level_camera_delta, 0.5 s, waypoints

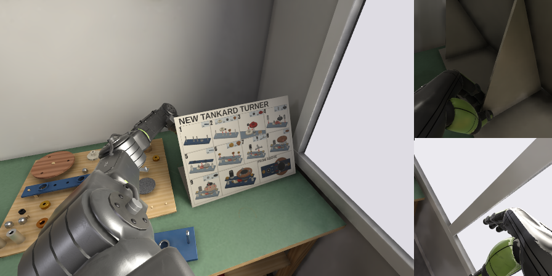R 430 211 -17, 0 100 -1, 66 0 75, 96, tips 15 -12 123, 21 106 124, 4 106 125, -13 107 122, -28 104 102. L -25 550 561, 13 84 -53, -98 5 -17, 0, tips 16 -39 124, 22 -53 125, 5 -50 125, -12 -44 120, -28 -49 110. Base. Head 52 38. Camera 595, 0 62 79, 100 0 0

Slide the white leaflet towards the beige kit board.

R500500500500500500500t500500500 L500499500500500500540t499521500i499478500m501478500r499474502l500474500 B500500500 E500500
